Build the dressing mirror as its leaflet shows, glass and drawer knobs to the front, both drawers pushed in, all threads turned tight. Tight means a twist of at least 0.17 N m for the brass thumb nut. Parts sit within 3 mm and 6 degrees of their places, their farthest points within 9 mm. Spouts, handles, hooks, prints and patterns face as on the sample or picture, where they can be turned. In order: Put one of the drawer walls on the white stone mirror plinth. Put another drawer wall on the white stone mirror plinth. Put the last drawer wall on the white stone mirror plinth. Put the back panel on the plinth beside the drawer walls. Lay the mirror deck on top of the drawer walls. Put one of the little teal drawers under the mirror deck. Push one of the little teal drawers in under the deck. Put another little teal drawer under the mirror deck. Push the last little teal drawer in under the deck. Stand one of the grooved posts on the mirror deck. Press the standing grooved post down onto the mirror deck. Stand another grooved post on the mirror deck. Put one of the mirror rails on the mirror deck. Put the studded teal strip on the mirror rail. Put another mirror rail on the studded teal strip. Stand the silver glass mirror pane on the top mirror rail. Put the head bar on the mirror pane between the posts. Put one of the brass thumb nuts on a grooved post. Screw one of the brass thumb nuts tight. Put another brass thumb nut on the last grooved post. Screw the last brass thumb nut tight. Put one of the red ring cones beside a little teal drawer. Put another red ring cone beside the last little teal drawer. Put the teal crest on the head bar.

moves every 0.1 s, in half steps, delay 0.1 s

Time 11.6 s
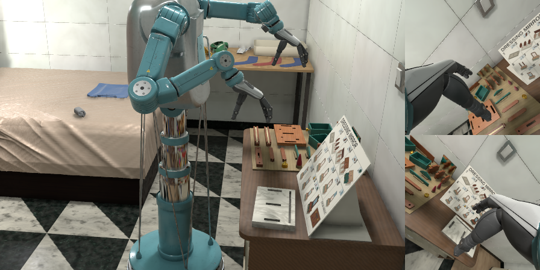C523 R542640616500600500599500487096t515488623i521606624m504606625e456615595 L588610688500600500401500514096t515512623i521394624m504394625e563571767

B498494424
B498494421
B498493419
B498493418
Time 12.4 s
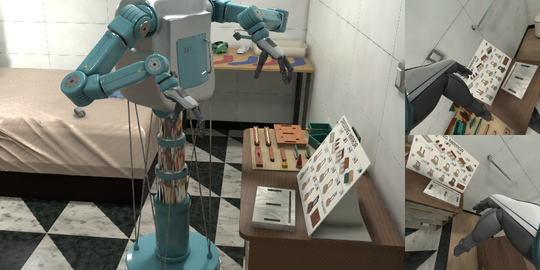C523 R486640590500600500581500442096t515488623i521606624m504606625e401615612 L560610632500600500419500559096t515512623i521394624m504394625e576571714

B498494424
B499494427
B499494432
B499495437
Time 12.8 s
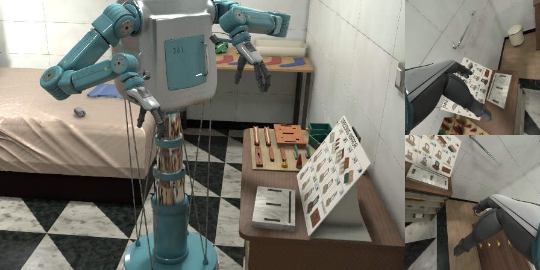C523 R455640588500600500564500423096t515488623i521606624m504606625e375615633 L537610610500600500436500577096t515512623i521394624m504394625e571571682

B498495443
B498496449
B499496455
B500497462
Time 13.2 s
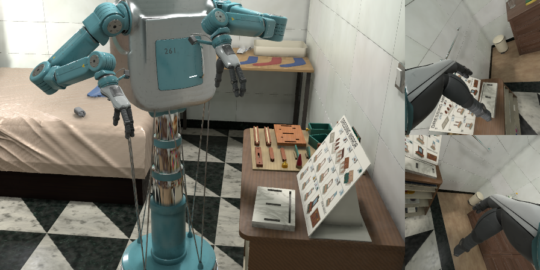C523 R436640591500600500552500415096t515488623i521606624m504606625e365615645 L521610600500600500448500585096t515512623i521394624m504394625e566571668

B500498469
B499498477
B499498485
B500499493
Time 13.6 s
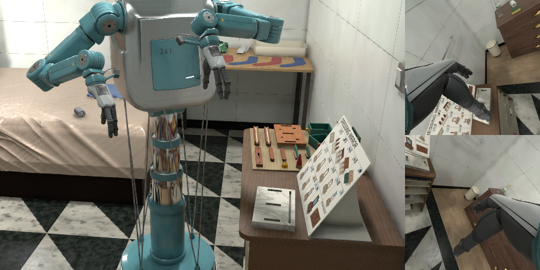C523 R426640593500600500545500410096t515488623i521606624m504606625e359615655 L511610596500600500456500590096t515512623i521394624m504394625e561571658

hold
hold
hold
hold
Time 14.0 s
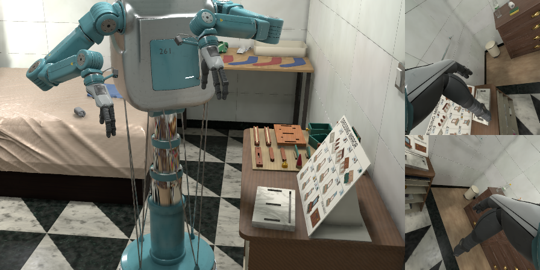C523 R425640593500600500544500410096t515488623i521606624m504606625e358615656 L510610595500600500456500590096t515512623i521394624m504394625e561571657

hold
hold
hold
hold
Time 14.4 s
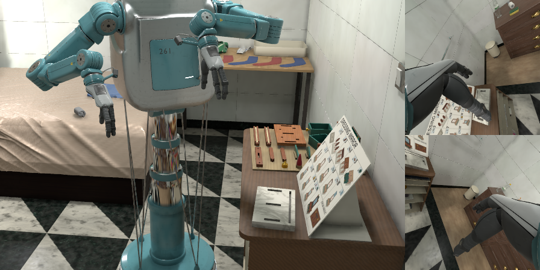C523 R425640593500600500544500410096t515488623i521606624m504606625e358615656 L510610595500600500456500590096t515512623i521394624m504394625e561571657

hold
hold
L500498500
hold
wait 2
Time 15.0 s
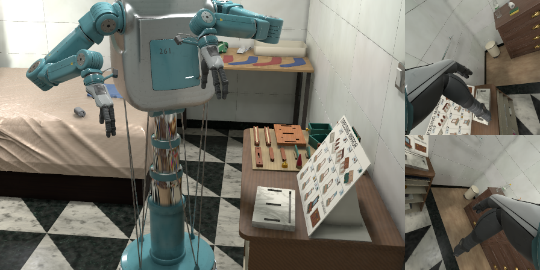C523 R425640594500600500544500410096t515488623i521606624m504606625e358615656 L510610595500600500456500590096t515512623i521394624m504394625e561571657

R500504500 L500504500
R500512500e500512500 L500512500e496534499
R500526500e502528500 L500526500e493562497
R500538500e502540500 L500540498e493576495
R500548500e502544502 L500548498e493580495
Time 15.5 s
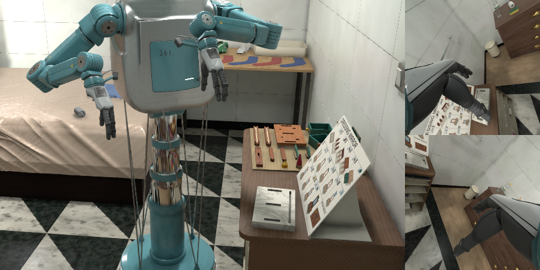C523 R425643594500600500544500410096t515488623i521606624m504606625e358617656 L510612595500600500456500590096t515512623i521394624m504394625e560578656

R500558498e503548505 L500558500e493586497
R500554498e505548503 L500552500e493578497
R500550498502500500500e504548501 L500548500e495570497
R500548498502500502500e503544497 L500544500e495564495
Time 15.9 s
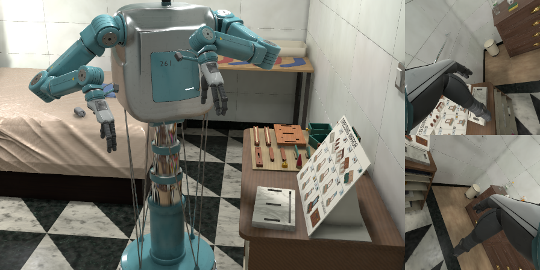C523 R425655593500600500544500410096t515488623i521606624m504606625e358627657 L510624595500600500456500590096t515512623i521394624m504394625e559595656

R502548498e503542495 L500544500e495562495
R502548500502500502500e501540496 L500542500e495560495
R502544500e501540496 L500540500e494558493
R500546498502500502500e501540496 L500540500e494558493
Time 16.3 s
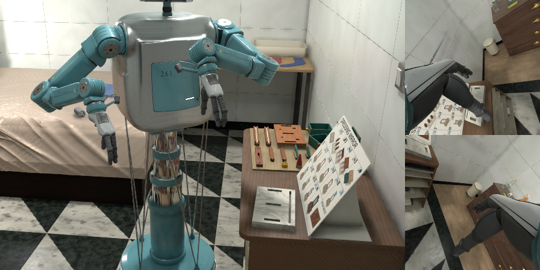C523 R425666593499600502544503410096t515488623i521606624m504606625e359639656 L510634595500600500456500590096t515512623i521394624m504394625e557612655

R500548498502500502500e501540496 L500542500e492562493
R500548498e501540496 L500540500e492562493
R502550498502500502500e501542496 L500542500e490566494
R502548500502500502500e503540493 L500538500e488566492
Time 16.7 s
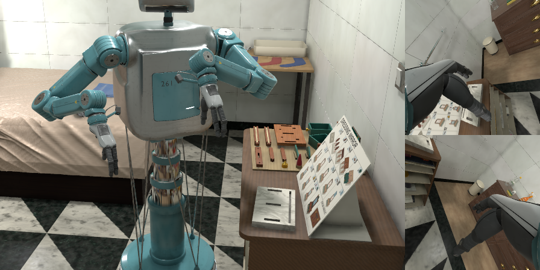C523 R425675593498600503544504410096t515488623i521606624m504606625e359645656 L510642595500600500456500590096t515512623i521394624m504394625e556622654

R500536500502500502500e500538492 L500528500e488560490
R500520500e499524494 L500514502e492534491
hold
R500500500
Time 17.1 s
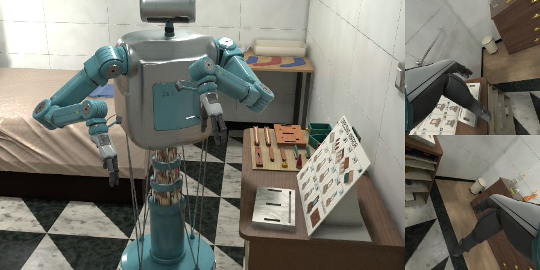C523 R425683593497600505544506410096t515488623i521606624m504606625e359653654 L510648595500600500456500590096t515512623i521394624m504394625e554633652

hold
hold
L500502498
R492500502 L502494502500504500500t500495501i500505501m500506500
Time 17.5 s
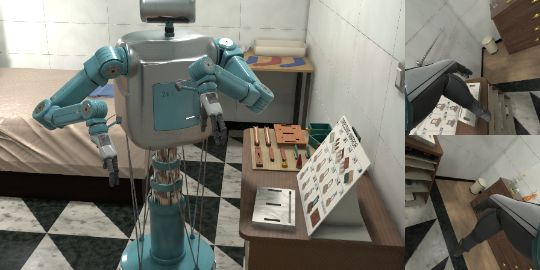C523 R425683593497600505544506410096t515488623i521606624m504606625e359652654 L510648595500600500456500590096t515512623i521394624m504394625e554633652

R476496503 L506484507500510500500t500489501i500511501m500511500e523480501
R450490505500500498500 L519476520500518500500t500489501i500512501m500512500e552464511
R420484509 L539468539500528500500t500488500i500512500m500512500e578456528
R401478517498500498500 L555466556500534500500t500488500i500511500m500512500e598452548
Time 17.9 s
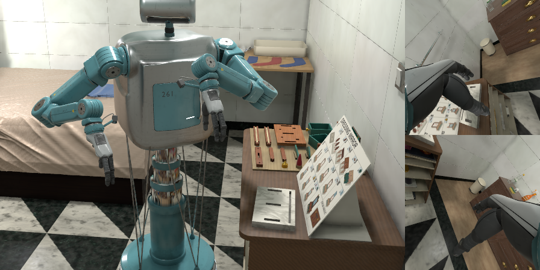C523 R418681593498600505544505410096t515488623i521606624m504606625e356648663 L512644598500600500465500594080t515501624i521407626m504405625e564627655

R396474519 L563470564500534500500t500488500i500511500m500512500e609448567
R393474517498502500500 L570476569500534500500t500488500i500511500m500512500e599464581
R393476515498502500500 L574480570502532502500t500489500i500511500m500512500e588486594
R393476515496500501500 L576484569502530502500t500490500i500505500m500505500
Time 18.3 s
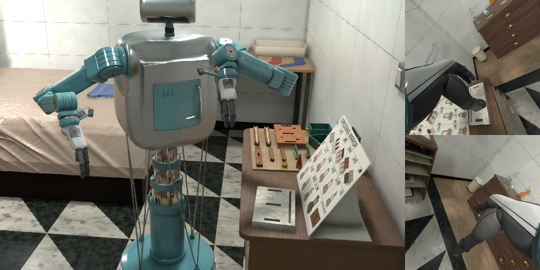C523 R396676597499600503544503410096t515488623i521606624m504606625e354643681 L526638612500600499490501599050t515486625i521421626m504421625e585620671

R390474513496500501500e515500542 L578488569500528500500t500498500i500506500m500505500
R397476514e520518524 L582494568500526500500t500497500m500504500
R409480514500500498500 L582498566502524500500m500501500
R426486510 L583504564502524500500t500489498i500507498m500503499e532498630
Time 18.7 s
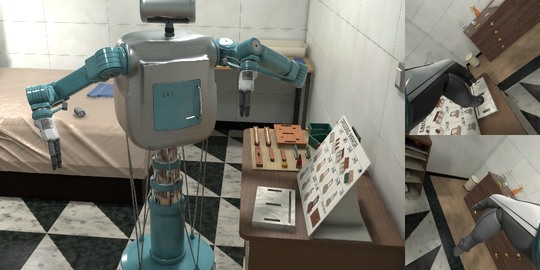C523 R376671599500600501544501410096t515488623i521606624m504606625e357643687 L541636625500600499508501600038t515481625i521428626m504427625e595619690

R450490507 L585508561500522500500t500499500i500501500m500501500
R474494504500502502500 L586514559500520500500t500501500i500499500
R490498500 L588520557502518500500
L580522548502516500500
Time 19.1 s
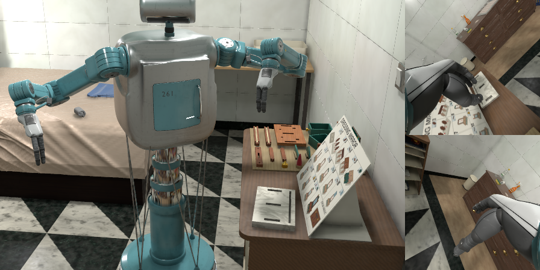C523 R364669601501600501544500410096t515488623i521606624m504606625e356642689 L558637638500600499524501597032t515476624i521430625m504429625e600617719

L568524539500514500500i500499500
L553522529500510500500
L540518522500506498500
L525512513
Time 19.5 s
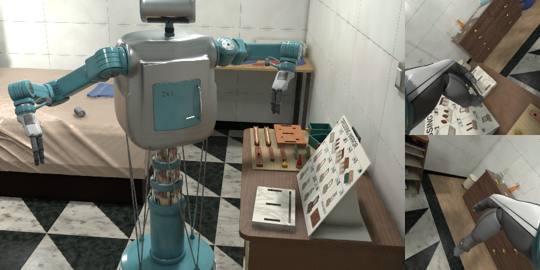C523 R364669601500600501543501410096t515488623i521606624m504606625e356642688 L574642648499600499534501594034t515478624i521429625m504429625e597605740

L511506504502502500500
L502502500
hold
hold
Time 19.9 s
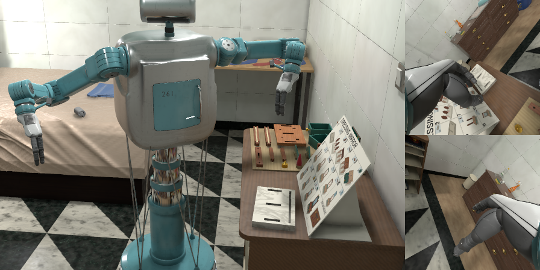C523 R364669601500600501543501410096t515488623i521606624m504606625e356642688 L576644649500600500536500593034t515478624i521429625m504429625e597605741

R500496502 L498494500
R500482502e502492500 L498480500e498484502
R500464500e502476498 L500464502e498472502
R498452500498500500500e498464498 L500452502e498466500
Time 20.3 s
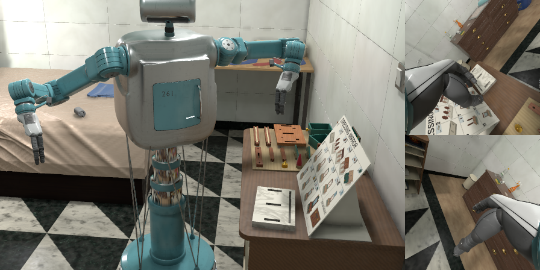C523 R364667601500600501543501410096t515488623i521606624m504606625e356641688 L576642649500600500536500593034t515478624i521429625m504429625e597604741

R498450500e495462497 L500452502500500500500e500474498
R500452500e495464495 L502452498e499478496
R502462498e497468495 L500464498e499480496
R502478500e502476498 L500478498e499482496
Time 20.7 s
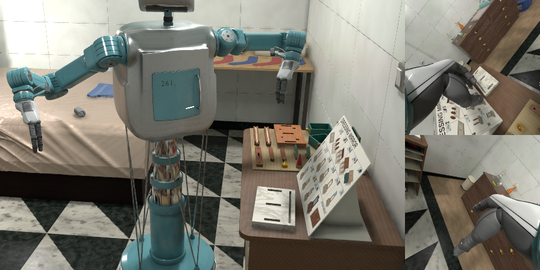C523 R364655601500600500543500410096t515488623i521606624m504606625e355632688 L576630649500600499536501593034t515478624i521429625m504429625e596596740

Re504490499 Le498494498
hold
hold
hold
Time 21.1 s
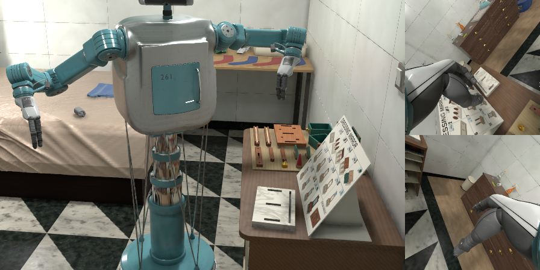C523 R364654601500600500543500410096t515488623i521606624m504606625e356631688 L576629649500600499536501593034t515478624i521429625m504429625e596596740

hold
B504500505
B516502518
R502500498502500500500 B531504535
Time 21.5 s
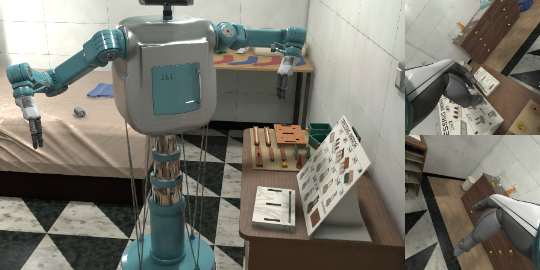C523 R366654599500600500544500410096t515488623i521606624m504606625e356631687 L577628649500600499535501594034t515478624i521429625m504429625e596596740

B544506549
B551507557
B552507558
B546506551
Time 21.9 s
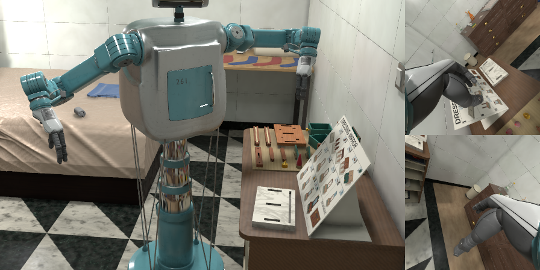C523 R394654569500600501557501418096t515488623i521606624m504606625e369631658 L595628650500600499520501598034t515478624i521429625m504429625e600596743

B533505538
B517503520
hold
hold
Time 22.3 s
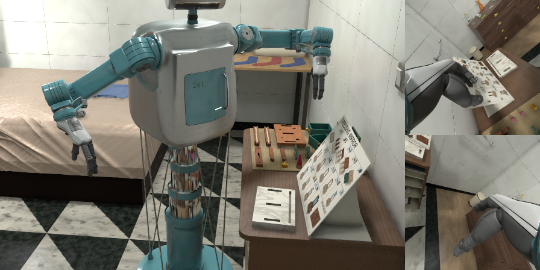C523 R415654552500600501565501424096t515488623i521606624m504606625e384630634 L608629653500600499510501599034t515478624i521429625m504429625e603596746

hold
hold
hold
hold
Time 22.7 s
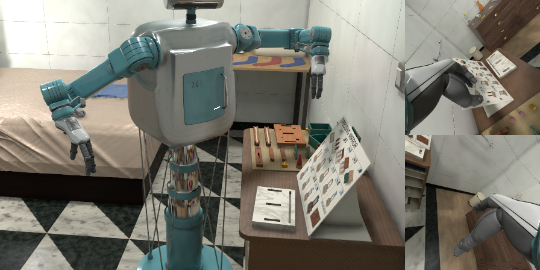C523 R414654553500600501565501424096t515488623i521606624m504606625e383630635 L607629653500600499511501599034t515478624i521429625m504429625e603596746

hold
hold
hold
hold
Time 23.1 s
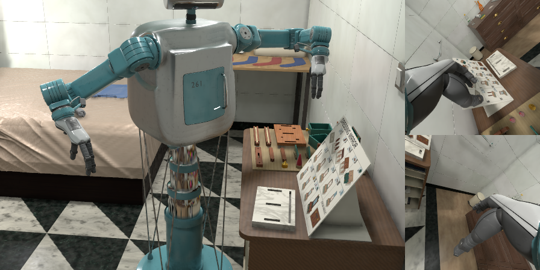C523 R414654553500600501565501424096t515488623i521606624m504606625e384630634 L607628653500600499511501599034t515478624i521429625m504429625e603596746

L500498500
hold
hold
hold
L507494505500506500500
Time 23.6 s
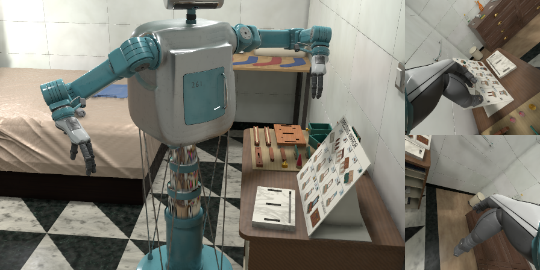C523 R414654553500600501565501424096t515488623i521606624m504606625e384631634 L607628653500600499511501599034t515478624i521429625m504429625e603596746

L521492510500514500500
L545506521500522500500
L566526531500526500500
L576546537502524500500
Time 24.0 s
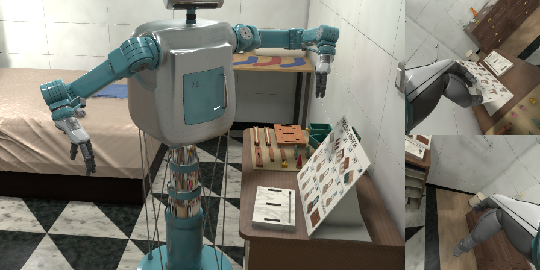C523 R414654553500600501565501424096t515488623i521606624m504606625e384630634 L613629656500600499522501597034t515478624i521429625m504429625e603596746

L575558535502518500500
L568568530502512498500
L559578528502508498500
L550586524502502498500
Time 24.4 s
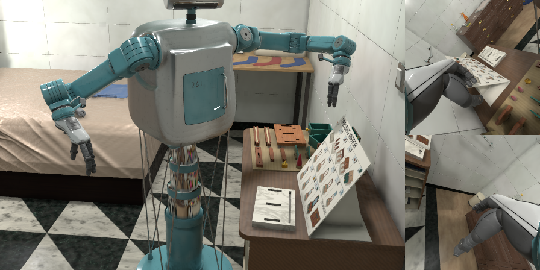C523 R414654553500600501565501424096t515488623i521606624m504606625e384631634 L628642663500600500534500594034t515478624i521429625m504429625e603599745

L541590518502498500500
L532594514502492500500
L524600509500486498500
L515600505500480498500
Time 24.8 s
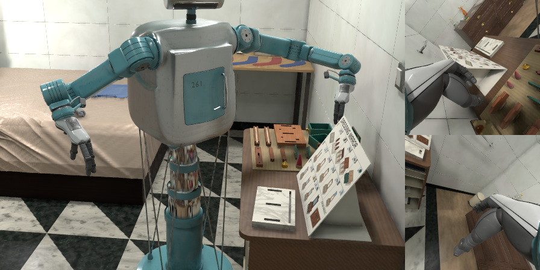C523 R414654553500600501565501424096t515488623i521606624m504606625e384631634 L637664667500600500529500596034t515478624i521429625m504429625e602609743

L509598504500474498500
L504588501500472500500
L502576500500474500500
L500552500500484498500
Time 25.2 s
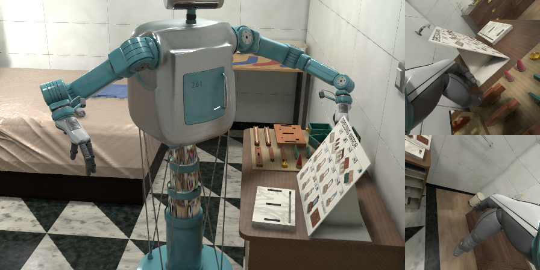C523 R414654553500600501565501424096t515488623i521606624m504606625e384631634 L638681668499600500513500599034t515478624i521429625m504429625e600614743

L498532500500494498500
L500514500
hold
hold
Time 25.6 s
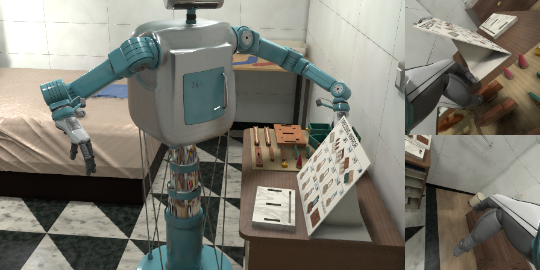C523 R414654553500600501565501424096t515488623i521606624m504606625e384630634 L638687668500600500508500600034t515478624i521429625m504429625e599617743

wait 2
L500514500t500496500i500505500m500505500
L500530500e498512492
L498534500t500496500i500505500m500505500
L500528500498498500500t500496500i500505500m500505500
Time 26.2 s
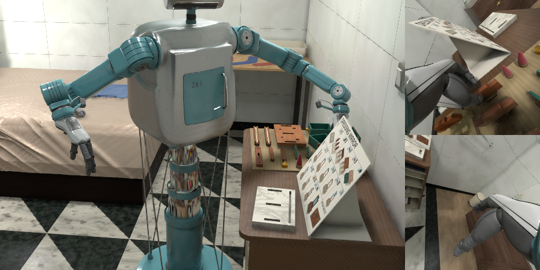C523 R414654553500600501565501424096t515488623i521606624m504606625e384631634 L638690668500600500508500600028t515475624i521432625m504432625e599619742

L500520500t500496500i500505500m500505500
L500512500500500500500t500496500i500505500m500505500
Lt500496500i500505500m500505500
L500504500t500496500i500505500m500505500
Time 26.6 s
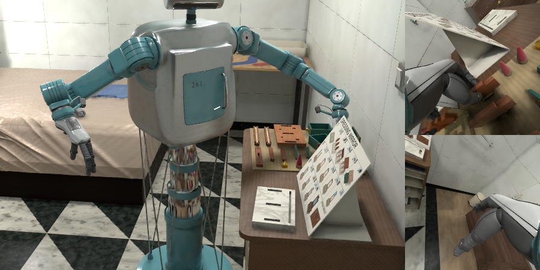C523 R414654553500600501565501424096t515488623i521606624m504606625e384631634 L638695668500600500508500600016t516470624i521439625m504439625e598621740

Lt500496500i500505500m500505500
L500502500t499496500i500505500m500505500
Lt499500500i500502500m500501500
L500500500t500495499i500503499m500501499
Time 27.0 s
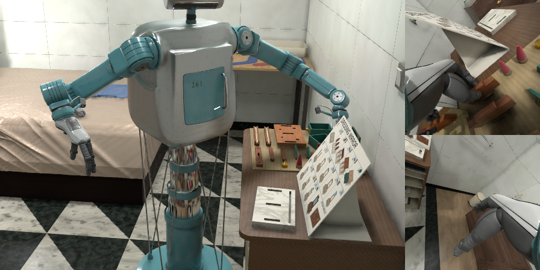C523 R414654553500600501565501424096t515488623i521606624m504606625e384630634 L638695668500600500508500600009t515468625i521443626m504443626e598622740

Lt501490497i500505498m500502498
L500502500t501487496i499507497m500504498
hold
Lt501488496i499508497m500505498
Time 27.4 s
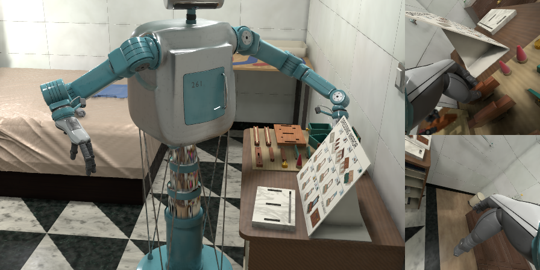C523 R414654553500600501565501424096t515488623i521606624m504606625e384631634 L638695668500600500508500600008t515466624i521444625m504443625e598622740

hold
hold
L500486500
L500468500500502500500
L494450501502512500500
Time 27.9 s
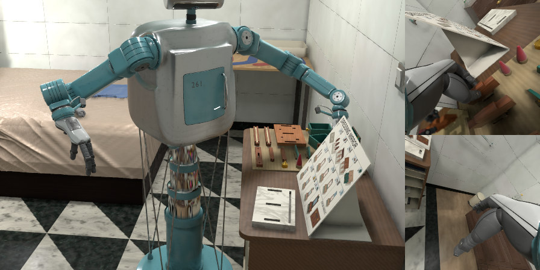C523 R414654553500600501565501424096t515488623i521606624m504606625e384631634 L638695668500600500508500600007t515466624i521444625m504444625e598621741

L486438501502522500500
L469426499506530499500
L452422496510534498500
L435424492516534497500
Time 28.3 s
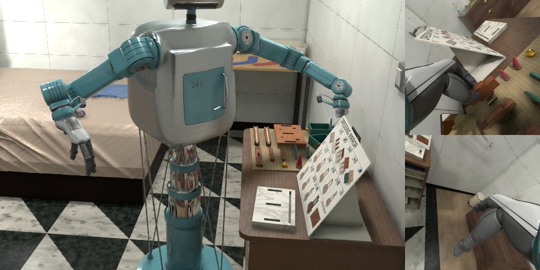C523 R414654553500600501565501424096t515488623i521606624m504606625e384631634 L635682668501600502522498598007t515466624i521444625m504444625e600614743

L423428486517530494500
L413434476519526492500
L409440468519522492500
L409450456517520492500
